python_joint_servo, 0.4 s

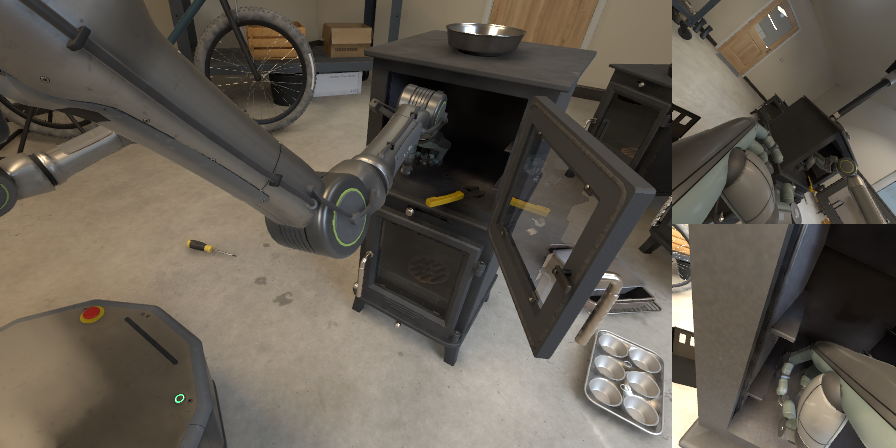R joints 35 15 69 22 -60 9, 811 -264 505, 9 21 -97, 100 -2 9, 0, tips 13 43 127, 30 62 128, 8 52 87, -12 49 79, -25 48 70. L joints 5 4 96 86 -52 14, 580 72 602, 0 -100 0, -100 0 1, 19, tips 20 -30 128, 20 -82 130, 7 -51 88, -12 -48 78, -26 -47 71. Torso joints 461. Camera 56 -580 921, 66 46 -59, 59 -81 3
right.servo_j([0.607, 0.255, 1.212, 0.381, -1.048, 0.155])
right.gripper.move(0.000)
right.move_thumb(0.013, 0.043, 0.127)
right.move_index(0.030, 0.062, 0.128)
right.move_middle(0.008, 0.052, 0.087)
right.move_ring(-0.012, 0.049, 0.079)
right.move_little(-0.025, 0.048, 0.070)
left.servo_j([0.083, 0.075, 1.679, 1.495, -0.906, 0.243])
left.gripper.move(0.019)
left.move_thumb(0.020, -0.030, 0.128)
left.move_index(0.020, -0.082, 0.130)
left.move_middle(0.007, -0.051, 0.088)
left.move_ring(-0.012, -0.048, 0.078)
left.move_little(-0.026, -0.047, 0.071)
torso.move(0.461)

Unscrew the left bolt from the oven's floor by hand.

right.servo_j([0.609, 0.257, 1.207, 0.384, -1.045, 0.151])
right.gripper.move(0.007)
right.move_thumb(0.017, 0.037, 0.127)
right.move_index(0.025, 0.072, 0.129)
right.move_ring(-0.012, 0.049, 0.078)
left.servo_j([0.082, 0.075, 1.682, 1.495, -0.906, 0.244])
left.gripper.move(0.020)
left.move_index(0.020, -0.082, 0.129)
left.move_little(-0.026, -0.047, 0.070)
